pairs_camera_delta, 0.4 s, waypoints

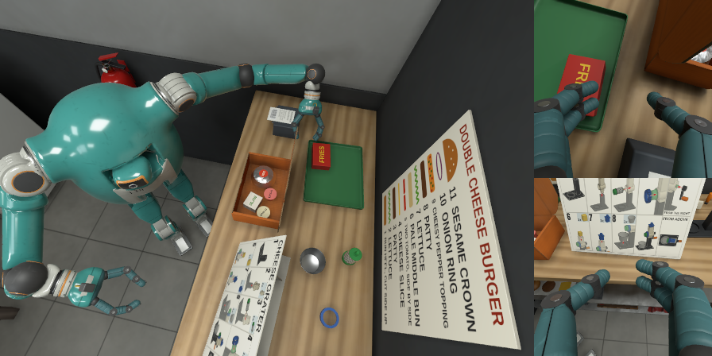R -347 306 685, 82 35 45, -12 88 -46, 31, tips 0 -25 146, 12 24 147, -12 24 147. L 160 -170 1044, -7 90 42, -99 -4 -10, 59, tips 0 39 146, 12 -38 147, -12 -38 147. Base. Camera 959, 3 -46 -89

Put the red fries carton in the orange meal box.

R: position x=+0 y=+0 z=+0 grip=+1 thumb thumb_x=+0 thumb_y=+0 thumb_z=+0 index index_x=+0 index_y=+0 index_z=+0 middle middle_x=+0 middle_y=+0 middle_z=+0 | L: position x=+80 y=-12 z=-9 rotation rx=+1.0 ry=+7.2 rz=+4.8 grip=+1 thumb thumb_x=+0 thumb_y=+1 thumb_z=+0 index index_x=+0 index_y=+0 index_z=+0 middle middle_x=+0 middle_y=+0 middle_z=+0
